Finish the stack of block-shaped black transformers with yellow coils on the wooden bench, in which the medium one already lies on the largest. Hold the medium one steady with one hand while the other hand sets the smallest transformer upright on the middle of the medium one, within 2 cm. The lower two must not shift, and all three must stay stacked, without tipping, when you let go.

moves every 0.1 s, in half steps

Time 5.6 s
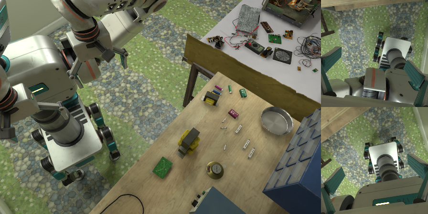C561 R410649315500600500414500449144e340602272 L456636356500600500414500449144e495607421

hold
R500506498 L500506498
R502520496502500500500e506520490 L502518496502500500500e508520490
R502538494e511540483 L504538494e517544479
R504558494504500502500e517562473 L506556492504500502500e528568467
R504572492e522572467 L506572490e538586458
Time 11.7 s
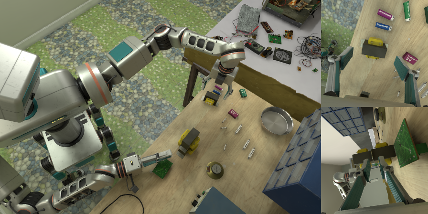C561 R511711311594505533495600498022e373733262 L569705387500600500588500453102e507667436

hold
L500500500500500500500
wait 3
R502500500e500492494
Re501484488
Re501476482 L500502500
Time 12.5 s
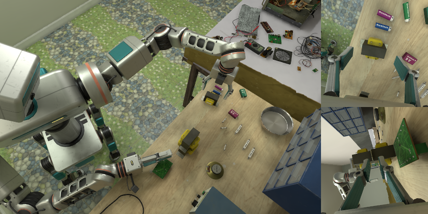C561 R511712311594505533495600499022e373732262 L570705387500600500588500453102e507667436

R506496500 L498510500
R514494505500500498500 L498520500
R524494507500498498500 L496534500
R531494512 L498544500
R536496510500498498500 L498550500
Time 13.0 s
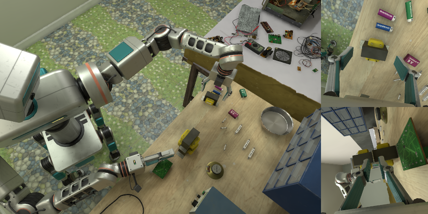C561 R514711312594504533496600498022e376728262 L569710387500600500588500453102e507670438

R537496512502498498500 L498552500500498500500
R535498512 L500548500
R530500509 L500542500
R522500509e518474509 L500532500
R516500507 L500524500
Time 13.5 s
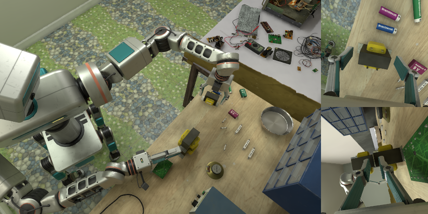C561 R521711314594503534497600499022e381722265 L569719387500600500588500453102e507674440

hold
hold
L500502500
L500500500500500500460
L500500502500500500460
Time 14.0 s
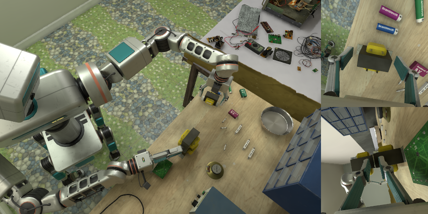C561 R522710315594503534497600499022e382721265 L569721387500600500588500453101e507675440

L500500502500500500460
L500500500500500500460
L500500500500500500490
L500500500500500500490
L500500500500500500490
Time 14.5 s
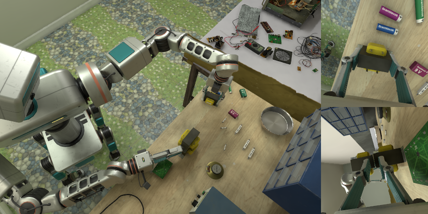C561 R522710315594503534497600499022e382721265 L569721387500600500588500453065e507674440

hold
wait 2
R502500500500500500478 L500488500e504504496
L500474500
R500500500 L498446498500492500500
L496422496500482500500
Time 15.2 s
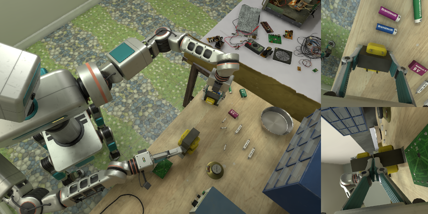C561 R522710315594503534497600499001e382720265 L569718387500600500589500454065e507675439

L493400490500470500500e501450478
L489394483500460500500e495430474
L483390475500454500500e489418471
L480394463500452500500e490418465
L474400451500452500500e492428462
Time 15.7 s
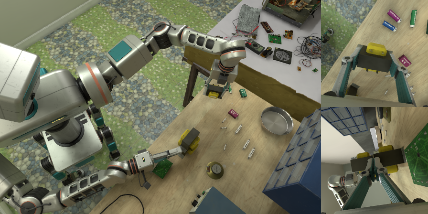C561 R522710315594503534497600499001e382721266 L567698383499600501598501479065e507662434

L469408442500452498500e494436460
L461420432498452498500e496448460
L458430426498452498500e496452460
L454440420498452500500e494452458
L452448416500450500500e496454456
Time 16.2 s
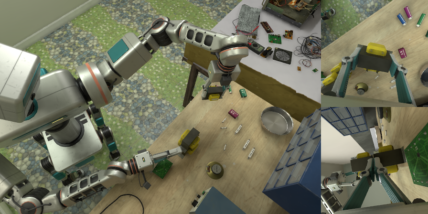C561 R522710315594503534497600499001e382721265 L560683370500600500599500513065e506650426

L448458411500450500500e500464456
L448466409498450500500e504474454
L447476407498452500500
L447482407498452500500
L447488405500452500500
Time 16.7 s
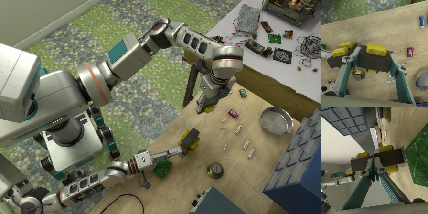C561 R522710315594503534497600499001e382721265 L550677352500600501589500546065e507644416

L447492407498450500500
L447498407498450500500
L448504411498454500500
L454510420498464500500
L459514430498474500500e516510459
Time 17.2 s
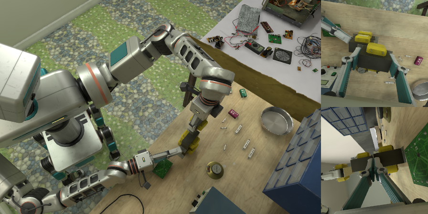C561 R522710315594503534497600499001e382721265 L539677333500600501569500572065e509643405

L471514448
L480512465
L489506481
L494502492
hold
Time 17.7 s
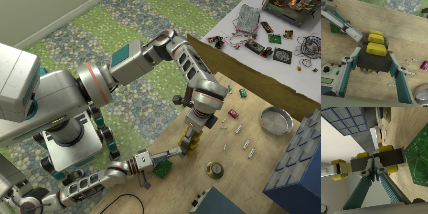C561 R522710315594503534497600499001e382721265 L535680325500600500564500576065e511645401

hold
hold
L500504502
L500514502502498500500
L498524502
L498528502
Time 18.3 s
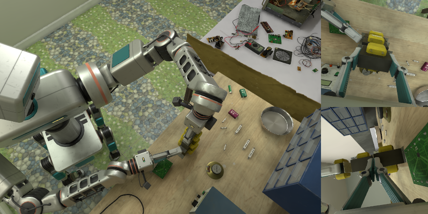C561 R522710315594503534497600499001e382721265 L535683326500600500564500577065e512646401

L498524500
L500518500
hold
hold
hold
L500504500500500500530
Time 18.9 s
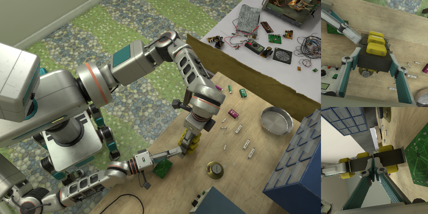C561 R522710315594503534497600499001e382721265 L535686326500600500564500577065e513648402

hold
hold
hold
hold
hold
R498500500500500500516 L498496500
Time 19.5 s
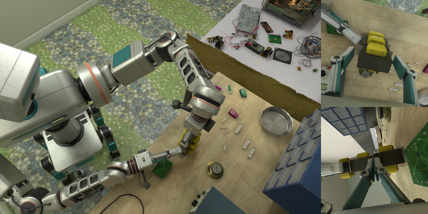C561 R522710315594503534497600499001e382721266 L535687326500600500564500577095e513649402

L498488500
L498476500
L500456500
R498498498 L500438500
R484498493 L500424500
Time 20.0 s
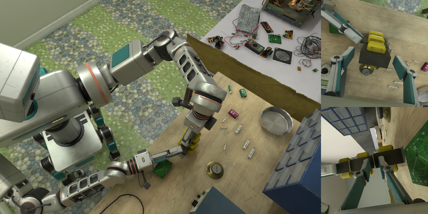C561 R522711315594503534498600499022e382721265 L535681326500600500564500577096e511645401

R467498486 L500418500e471450477
R439498479 L500418500
R421498474 L500422500
R421498472 L500434500
R433498477 L498450500
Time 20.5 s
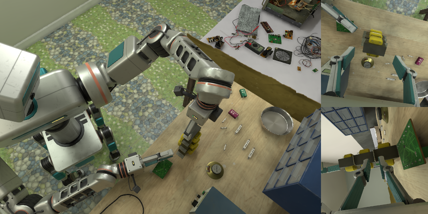C561 R511710311594503534497600499022e373728259 L535665326499600500564500577095e505635396

R459498486500498500500 L498470500
hold
L500496500
hold
hold
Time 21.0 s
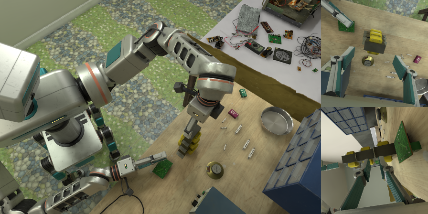C561 R506710309594503535497600499022e369730255 L535662326500600500564500577095e503632395

hold
hold
hold
hold
hold
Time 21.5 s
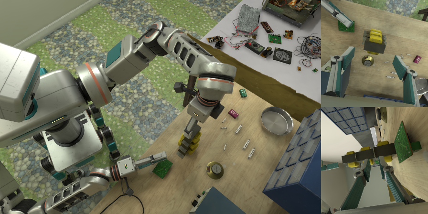C561 R506710309594503535497600499022e369730255 L535662326500600500564500577095e503632395

hold
hold
hold
hold
hold
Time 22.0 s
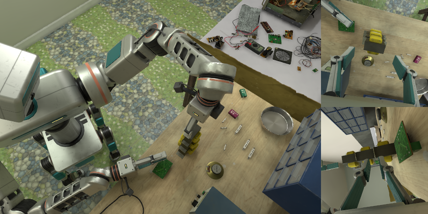C561 R506710309594503535497600499022e369730255 L535662326500600500564500577095e503632395

done
